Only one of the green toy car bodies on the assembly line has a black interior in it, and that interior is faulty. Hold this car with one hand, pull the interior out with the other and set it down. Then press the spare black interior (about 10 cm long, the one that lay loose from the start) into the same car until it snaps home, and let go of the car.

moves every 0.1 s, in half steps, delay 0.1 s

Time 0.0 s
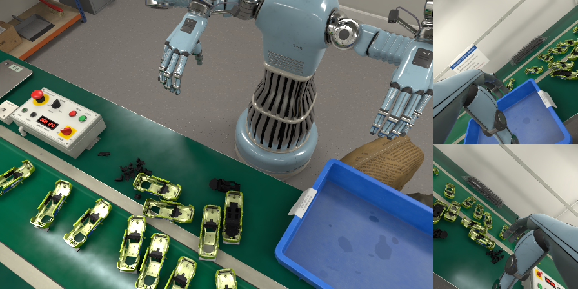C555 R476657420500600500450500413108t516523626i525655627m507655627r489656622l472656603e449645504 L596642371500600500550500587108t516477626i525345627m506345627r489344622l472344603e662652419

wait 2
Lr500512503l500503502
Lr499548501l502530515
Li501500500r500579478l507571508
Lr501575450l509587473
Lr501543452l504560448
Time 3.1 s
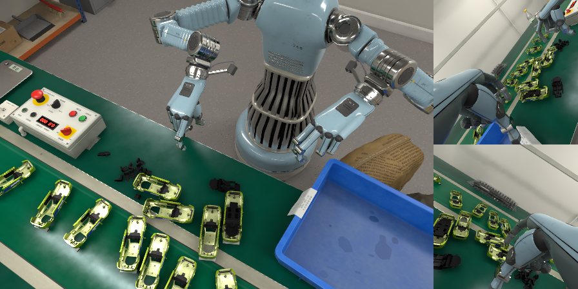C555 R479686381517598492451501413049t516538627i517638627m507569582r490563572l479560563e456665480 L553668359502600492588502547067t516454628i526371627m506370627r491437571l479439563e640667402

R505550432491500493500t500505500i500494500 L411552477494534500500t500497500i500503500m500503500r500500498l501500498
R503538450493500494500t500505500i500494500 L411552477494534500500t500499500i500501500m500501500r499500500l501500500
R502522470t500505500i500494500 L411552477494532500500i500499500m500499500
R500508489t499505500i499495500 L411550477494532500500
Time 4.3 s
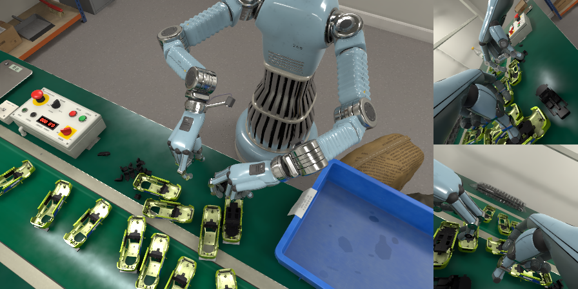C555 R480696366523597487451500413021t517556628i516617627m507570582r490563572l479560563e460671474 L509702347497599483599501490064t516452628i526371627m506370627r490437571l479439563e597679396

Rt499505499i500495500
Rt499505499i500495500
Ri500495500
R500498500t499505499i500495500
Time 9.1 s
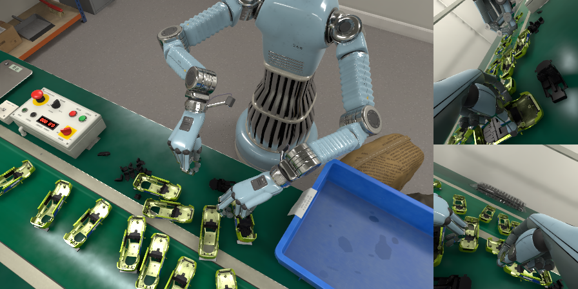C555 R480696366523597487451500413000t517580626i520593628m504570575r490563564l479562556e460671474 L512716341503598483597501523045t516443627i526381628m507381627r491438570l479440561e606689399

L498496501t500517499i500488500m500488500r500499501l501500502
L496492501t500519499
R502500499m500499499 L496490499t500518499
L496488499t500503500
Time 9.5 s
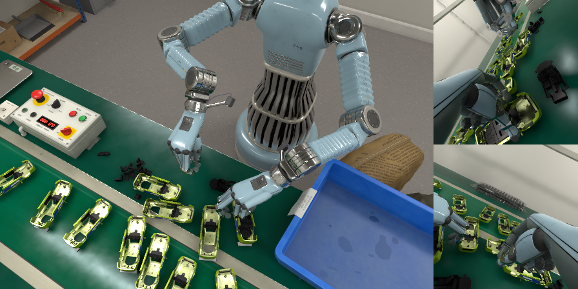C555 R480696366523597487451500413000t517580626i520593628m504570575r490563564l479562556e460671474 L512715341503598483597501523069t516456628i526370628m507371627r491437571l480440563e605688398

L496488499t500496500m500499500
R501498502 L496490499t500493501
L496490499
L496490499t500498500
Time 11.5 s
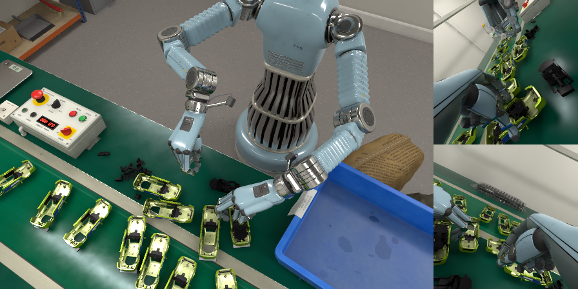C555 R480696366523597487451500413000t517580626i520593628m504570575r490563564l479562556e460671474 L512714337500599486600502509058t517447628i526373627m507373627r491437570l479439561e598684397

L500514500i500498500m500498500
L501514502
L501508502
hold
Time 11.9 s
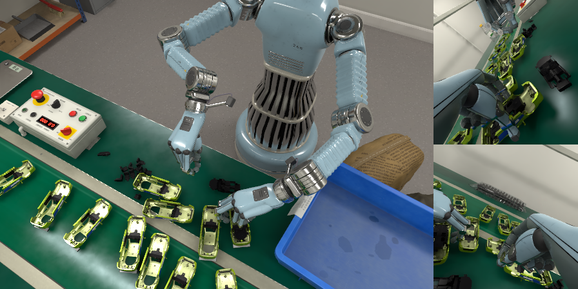C555 R480696366523597487451500413000t517580626i520593628m504570575r490563564l479562556e460671474 L512717337500599486600501509061t516449628i526372627m507372627r491437571l480440563e598685398

hold
Lt500490499i500510500m500510500
Lt500497500i500503500m500503500r500500499l500500499
Lt500497500i500503500m500503500r500499500l501500500
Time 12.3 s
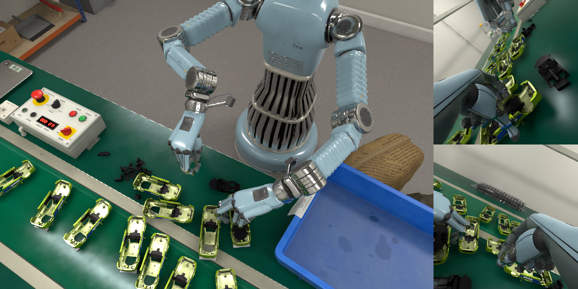C555 R480696366523597487451500413000t517580626i520593628m504570575r490563564l479562556e460671474 L512717337500599486600501509053t516446628i526376628m507376627r491437571l480440563e598685398

Lt500496500i499503500m500503499r500500499l501500499
Lt500488500i499508500m500508499r500500497l501500497
Lt500482499i499512499m500512498r500500496
Lr500500496l501500496
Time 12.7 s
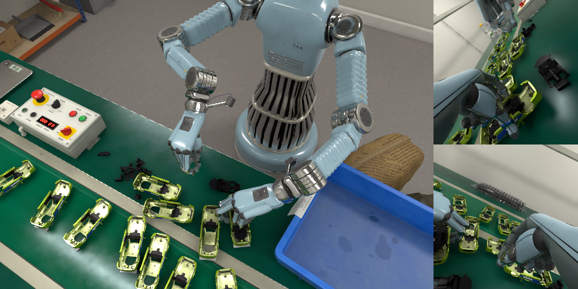C555 R480696366523597487451500413000t517580626i520593628m504570575r490563564l479562556e460671474 L512717337500599486600501509052t516445628i525376628m507377627r491437570l480440561e598685398

Lt501484498i499513499m500512498r500500496l501500496
Lr499500496
Lr499500496l500500497
Lr499500496l500500497
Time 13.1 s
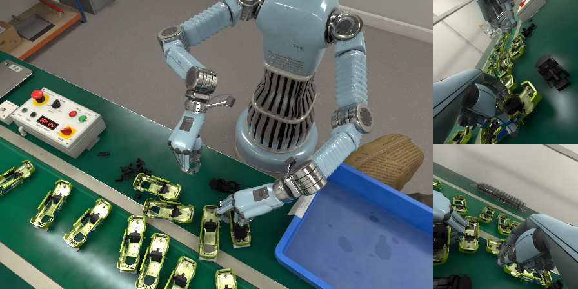C555 R480696366523597487451500413000t517580626i520593628m504570575r490563564l479562556e460671474 L512717337500599486600501509049t516442628i525377628m507377627r491438564l480439556e598685398

L504498501500494500500
L509492501500482500500r500500497l500499497
L511490500500474500500
L507492502500468500500r500499498l500499498
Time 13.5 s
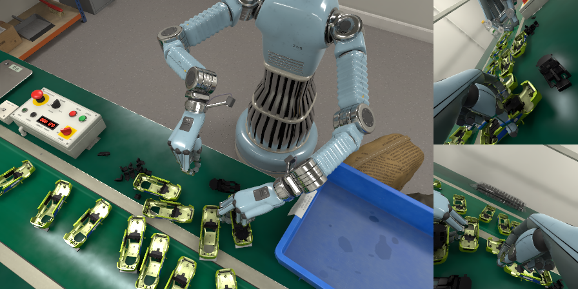C555 R480696366523597487451500413000t517580626i520593628m504570575r490563564l479562556e460671474 L513717337501599486599501515049t516442628i525377628m507377627r490438561l479439553e600686398

L503496501498466501500
L503498501498466501500
Rm500500499 L505498502501468502500r499498499
Ri500498499 L503498503501468502500
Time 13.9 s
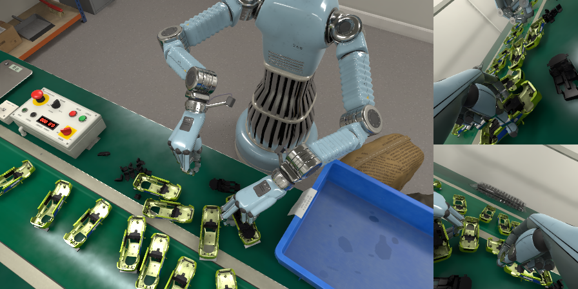C555 R480696366523597487451500413000t517580626i520593628m504570575r490563564l479562556e460671474 L515716337505599487591501542049t516442628i525377628m507377627r491437559l478438552e607689399

L503498501500466500500
L503498501500466500500
L503498501500466500500
L503500501500466500500
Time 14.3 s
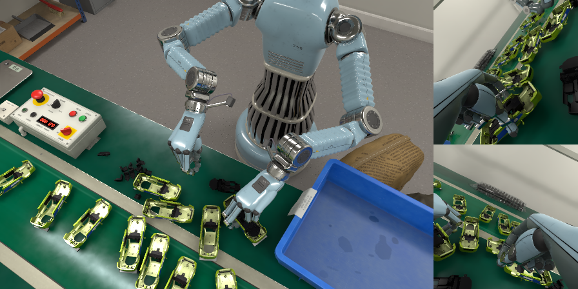C555 R480696366523597487451500413000t517580626i520593627m504570575r490563564l479562556e460671474 L516716337508599489576501564049t516442628i525377628m507377627r490436558l478438552e605691399

L504498501499466498500
L504498501499466498500e478498499
L503500501500470500500
Rt500501500 L503506501500478500500
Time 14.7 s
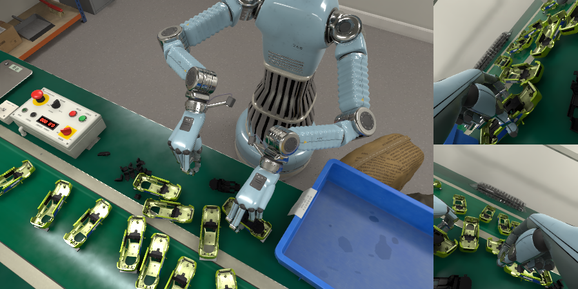C555 R480696366523597487451500413000t517580626i520593627m504570575r490563564l479562556e460671474 L517716337511599491557501582049t516442628i525377628m507377627r490436558l478438552e601692400

L503508501500486500500t501492500i500507500m500506500
Rt500501499 Lt500499500i500500501m500501500
Rt500502499 L500500500500498500500t500502500i500498500m500498500
Lt500504500i500496500m500496500
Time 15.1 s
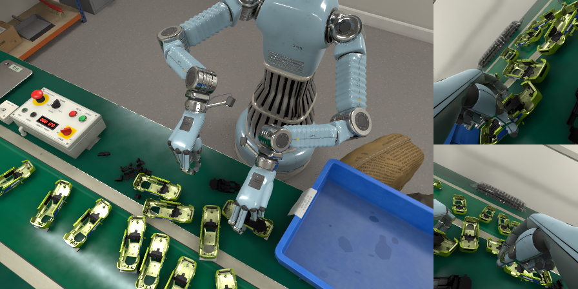C555 R480696366523597487451500413000t517580626i520593627m504570575r490563564l479562556e460671474 L517717337511599492549502587051t516444628i526375628m507376628r490436558l478438552e599692400

Lt500511500i500491499m500491500r500500502l500500502
Lt500512500i500491500m500491500r500501506l500499504
Rt499494500i499501500m499500507r500500507l501499506 Lt500509500i500496500m500495500r500501505l501501505
Lt500503500r500500509l502503506
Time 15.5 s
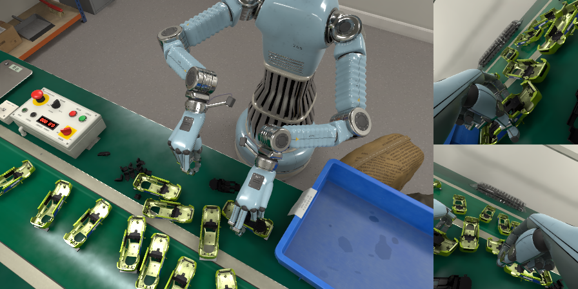C555 R480696366523597487451500413000t517580626i520593627m504570575r490563565l479562557e460671474 L517717337511599492549501587071t516454628i526366628m507367628r490437562l478437554e599692400

Lt500499500m500501500r500500506l502502505
Rt500498501i501500501 Lr500500506l502501504
Rt500502500i501499500 Ll501500502
Rt500504500m499501501 Ll501500502
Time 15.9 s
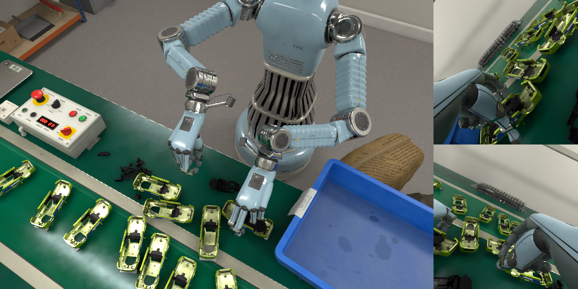C555 R480696366523597487451500413000t517574627i520595628m504569581r490563571l479561562e460671474 L517717337511599492549501587071t516455628i526367628m507367628r490437570l480440561e599692400

Rt500505500 Ll500499502
Ri500499500 L502500499503500508500
Rt500501500 L508500497509500520500
R507502495t500503499 L512498493515500531500l501500500
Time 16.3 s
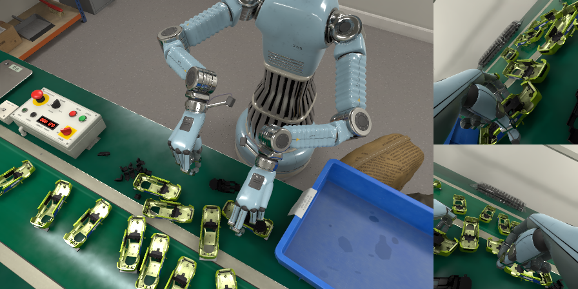C555 R480696366523597487451500413000t517578627i521595628m503570581r490563571l479561562e460671474 L517717337507600494549502587071t516455628i526367628m507367628r490437571l479439563e601694400

R518506485499500496500t499504499l501500500 L512498493517500534500
R531514469495500493500t500504499i501498499m500500497r500500497l501500497 L512500493517500534500
R546520456495500491500m500500496r500500496 L512502493515498535500
R554524450495500491500t500503499l501500496 L512502493515498535500
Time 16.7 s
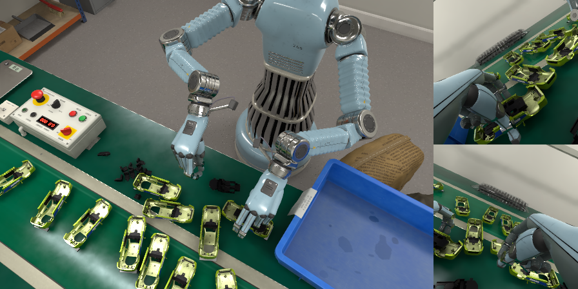C555 R485699361526595486451500413000t516580626i522594627m503570580r491563570l479561561e465674468 L518717336481598507548503587071t516455628i526367628m507367628r490437571l479439563e609699403

R556522450493500492500i500498500m499500496r500500496l501500497 L511502494517500534500
R554522448493500492500l501500497 L509502495512500526500
R555524448494500489500r500501497e548512461 L504500499505500513500
R549522454495502491500m500499498e543508467
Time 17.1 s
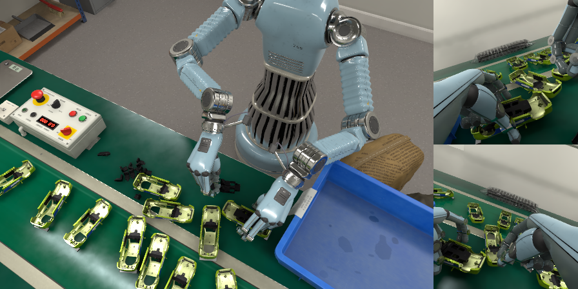C555 R496703351532593483451500413000t517581626i522594627m503571577r491563566l479561558e472677461 L519718335462591515547505588071t516455628i526367628m507367628r490437571l479439563e612702405

R536516465493502494500e534508477
R522510479i499498499m500499498 L500500500
R510504492497500499500
hold
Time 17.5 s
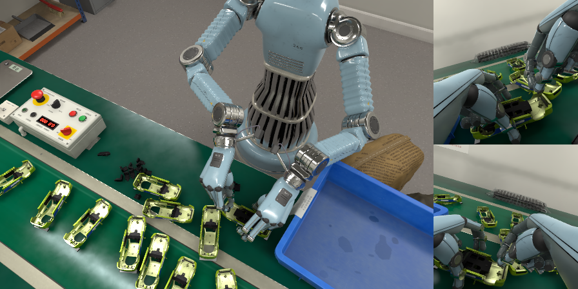C555 R505707343537591480451500413000t517581626i522594627m503571576r491563565l479561557e480678456 L519717335460590516547505588071t516455628i526367628m507367628r490437571l479439563e612702405

hold
Lt500496500i500504500m500505500
hold
Lt500496500i500504500m500505500
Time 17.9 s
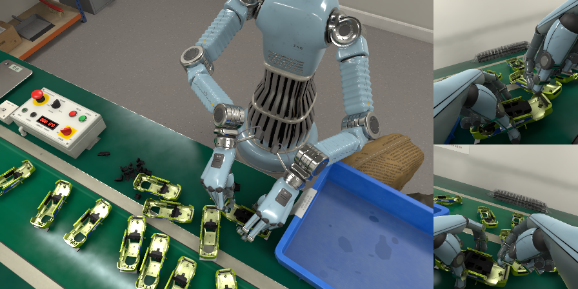C555 R505707342537591479451500413000t517581626i521593627m503571576r491563565l479561557e480679456 L519718335460590516547505588065t516452628i526370628m507371627r490437571l479439563e612702405

Lt500496500i500504500m500505500
Lt500501500i500504500m500505500
Lt500501500i500505500m500505500
R500498500 Li500505500m500505500
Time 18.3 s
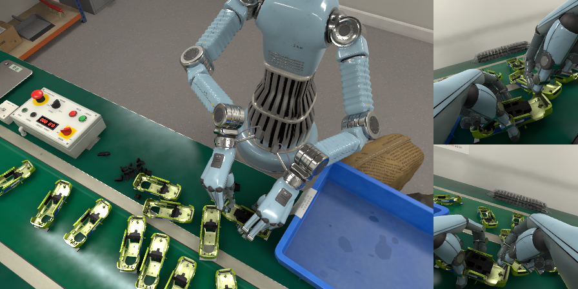C555 R505707342537591479451500413000t517581626i521593627m503571576r491563565l479561557e480679456 L519718335460590516547505588059t516451628i526375628m507376628r490437571l479439563e612702405

Li500505500m500505500
L501500502i500505500m500499500
Li500505500
Rt500501499m499500499 Lt500494500i499503499m499504499r500500499l501500499
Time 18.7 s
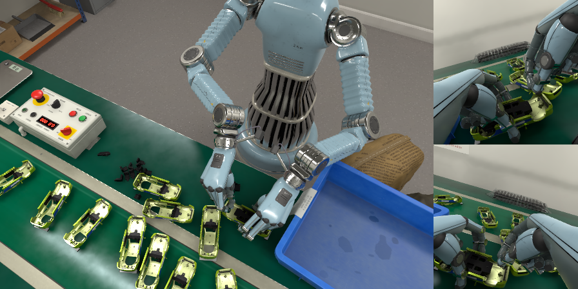C555 R505707342537591479451500413000t517581626i521593627m503571576r491563565l479561557e480679456 L519718335460590516547505588056t516452628i526380628m507377628r490437571l479439563e612703405

Lt500487500i499506499m499510498r500500496l501500496
Lt501481500i499509499m499513498
Li499510499r500500496l501500496
Lt500483499i499513499m500513498r500500496l501500497
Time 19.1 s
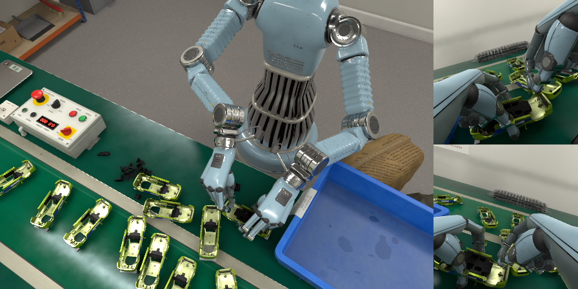C555 R505707342537591479451500413000t517580625i521593627m503571575r491563564l479561557e480679456 L519718335460590516547505588050t516446628i525380627m506379627r491437567l480439559e612703405

Lm500514498r500500496l501500497
Lr500500496l500500497
Ri500499500 Lr499500496l500500497
Rt500502500
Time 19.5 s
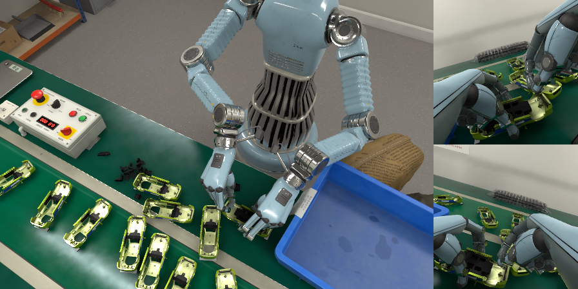C555 R505707342537591479451500413000t517580625i521593627m503571575r491563564l479561557e480679456 L519718335460590516547505588050t516446628i525380627m507380627r491438563l479439555e612703405

R501504502 Lr499500497l500500497
R501520504498500501500
R501532504496502501500 Lr500499498l500499498
R501530504496502501500
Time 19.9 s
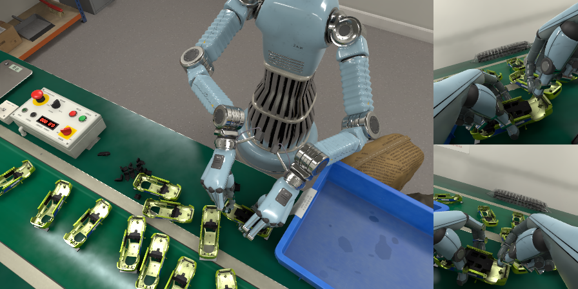C555 R505711343536591478450499413000t517580626i521593627m503571576r491563564l479561557e480681457 L519718335460590516547505588050t516447628i525380627m507380627r490438560l478439552e612703405

R503524503
R503520501 Lr499498499l501499499
R500518500
R499514498
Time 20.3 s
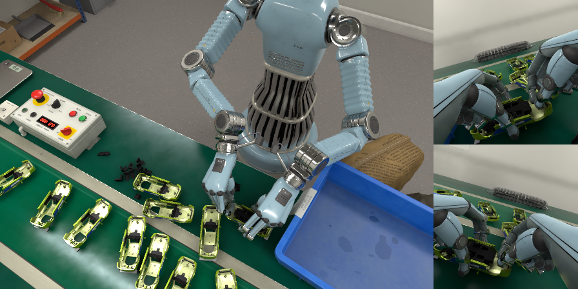C555 R505716343536591477450498413000t517580626i521593627m503571576r491563564l479561557e480684457 L519717335460590516547505588050t516447628i525380627m507380627r490436558l478437551e612702405

R502510499
Rt500505498i500494498m500499499
Rt501509497i501491497m501500498r499500498l500500498
Ri500492497m502500496r499500497l500500497
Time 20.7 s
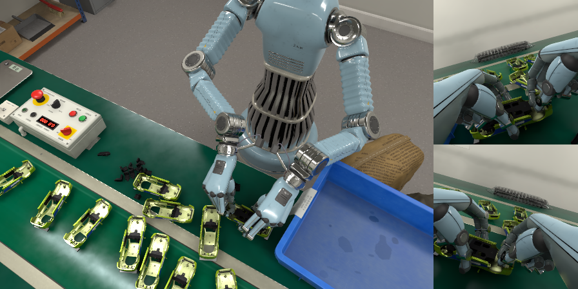C555 R506717343536591477450497413000t517581626i522592627m503571575r491563564l479561556e481685457 L519718335460590516547505588050t516446628i525380628m507380627r490436558l478437551e612702405

Rr499500496
R500500500t501509496i499490496m502500496l501501497
R505500496t500507497i499493497r500501497l501501497
R511498494m501500496l500501497
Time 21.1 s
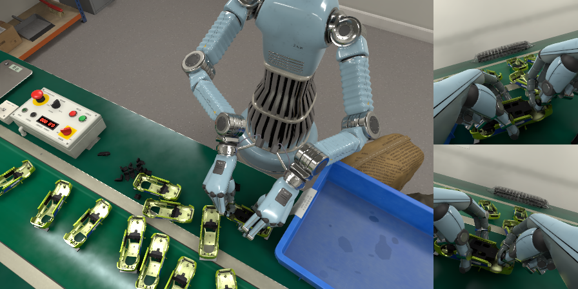C555 R506717343536591477450498413000t517582625i522592627m505572573r490563560l479562553e481685457 L519718335460590516547505588050t516446628i525380628m507380627r490436558l478437551e612702405

R514498493i499493498r500501498 L500500500500500500500
R514498493t501508497i500491498m501500497r499502498
R516496492t501510496i501489497
R517492494t501512495i501487496m502499497l501500500
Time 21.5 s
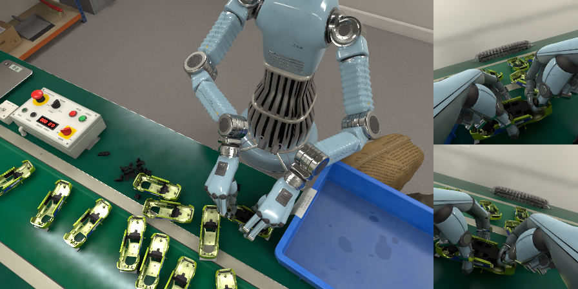C555 R507717341535591477450498414000t517581626i521591627m505572572r490565557l478563551e483685456 L520717334461591516546505588050t515446628i525380628m507380627r490436558l478437551e612702405

R515490494t501514494i501486494
R518486496t501516493i500484493
R519484495t500517493i498483493 L490502508
R516488496i496486495
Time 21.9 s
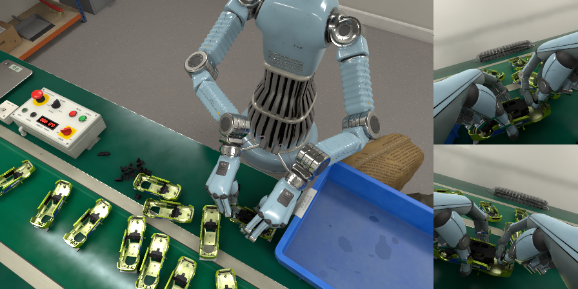C555 R509715341535591477450498414000t516581626i521590626m506573571r490565557l478563551e484684455 L521717334461591515546505589049t514446628i525381628m507380627r490436558l478437551e613702405

R509490497i501484494
R508490499t500503499i498504502m501495501r500499503l501499502 L492502507
R508494499m501493503r500498507l502498506
Rt502520491i503484493m501494504r501499507 L492502507
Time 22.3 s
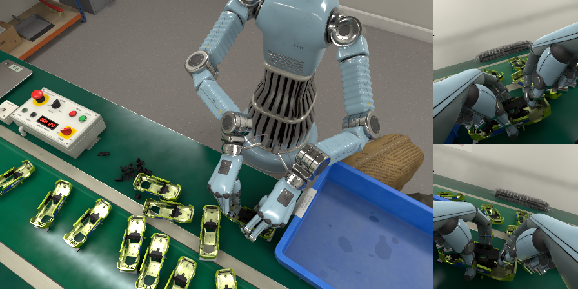C555 R509713340535591477450498413000t517580626i519592627m506572572r490564560l479561553e484683454 L521717334461591515546505588049t515446628i525381628m507380627r490436558l478437551e613702405

R504498499t501521490i503481492m501497499r500501500l501500500
Rm501498498r500500497
R504500499m501498497r499500496
R501502502497498499500m501498498r499501497l500501497
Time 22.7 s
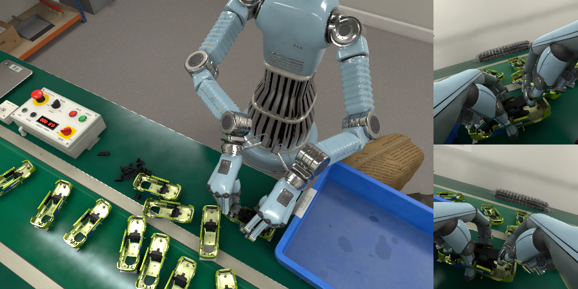C555 R509713340535591477450498413000t518582625i520592626m506572571r490564561l479561554e484683454 L520717334461591515546505588049t514446628i525381628m507380627r490436558l478437551e613702405

R498506505497498497500m501498498
R493506505r500501498l500501498
R491506505499500496500m501498498
R491506505499500496500
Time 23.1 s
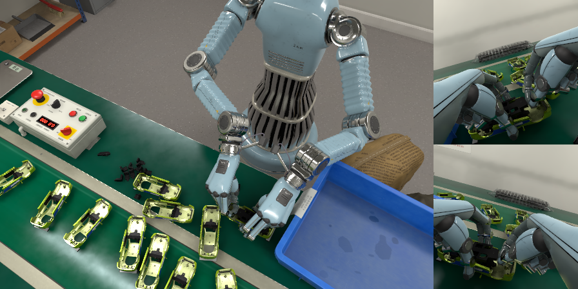C555 R508714341537590476450497413000t517583625i520592627m506573571r490565558l478563551e482685456 L520717335461591516547505588049t515446628i525381628m507380627r490436558l478437551e613702405

R491506505t500515493i502482493m501499498 Lt503484499r500499499
R495502504t500509497i501492497m501498500r500500502l501499503
Rt499498499i498508500m501497506r500499505l501499504
Rt499488500i497518501m500498506r500499512l502497508
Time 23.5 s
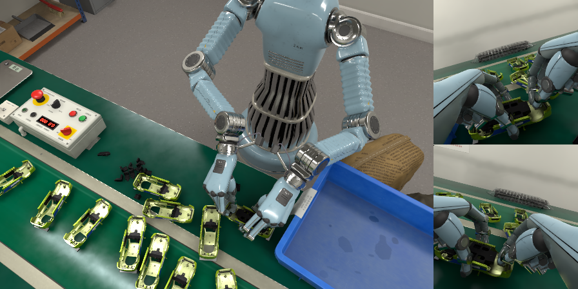C555 R507715342538589476450497413000t518582626i520593627m506572572r490564560l478562554e481685457 L520717335461591516547505588049t516446628i525381628m507380627r490436558l478437551e613702405

Rt498486500i497517501m500497509r500499510l501499508 L496502501
Rt498489502
R498500501i499505500r500500503
Rt500499501m501500501r500500502l501500502
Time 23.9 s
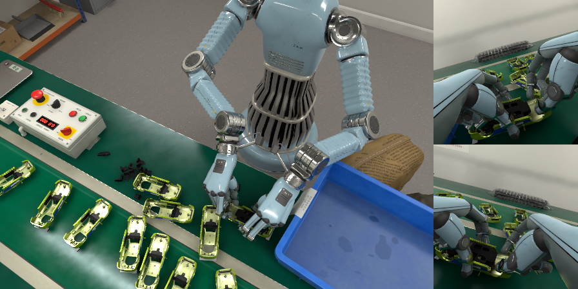C555 R507715342538589476451497413003t516569627i517610628m506569581r491563570l479561561e481685457 L520717335461591516547505588049t517447628i525381628m507380627r490436558l478437551e612702405

Rt500500499i499501500
Rt500502496
Rt500506494i499499500m500498500
Rt499502499
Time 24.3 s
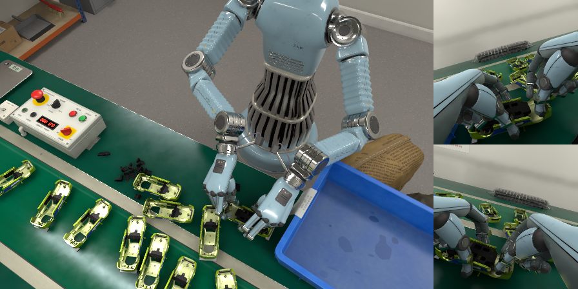C555 R507715342538589476451497413002t518572625i516611627m507570581r491563572l479560563e481685457 L519717335461591516547505588049t517447628i525381628m507380627r490436558l478437551e612702405

Ri500498500
R500500500499500498500t498493502m500499500
R506500498
R511500494499500498500
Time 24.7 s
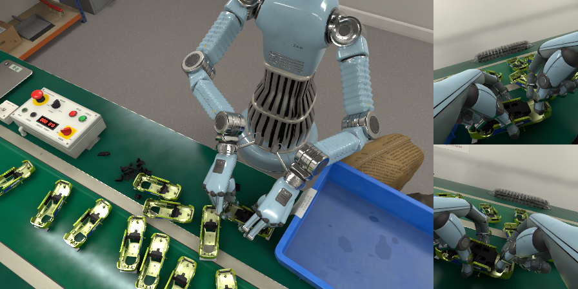C555 R507715342539589475451497413003t517570626i516609627m507569582r491563572l479560563e481686457 L519717335461591516547505588049t517447628i525381628m507380627r490436558l478437551e612702405

R512500493e506494493
R511500494499500498500
Rt500498500i500501500m499501500
R502498499
